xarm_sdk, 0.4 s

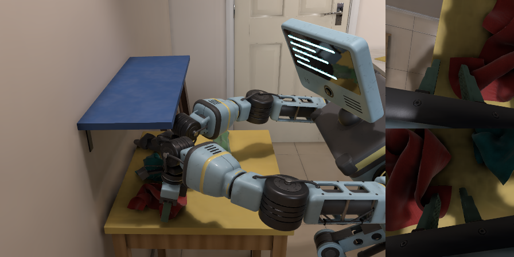R 713 5 25, 22 1 -97, 0 -100 -1, 32. L 724 153 26, 23 0 -97, 0 -100 0, 33. Base. Camera 563 1013 715, 7 -90 -44, -100 -6 -5
right.set_servo_cartesian([713.4, 5.0, 24.8, -179.5, -12.9, -0.3])
right.set_gripper_position(250)
left.set_servo_cartesian([723.7, 152.6, 26.5, -179.7, -13.4, 0.0])
left.set_gripper_position(252)
base.move(0.0, 0.0, 0.0)

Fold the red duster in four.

right.set_servo_cartesian([714.3, 11.3, 17.1, -179.5, -10.1, -0.3])
left.set_servo_cartesian([724.3, 147.5, 19.2, -179.9, -10.6, 0.1])
base.move(0.0, 0.2, 0.0)
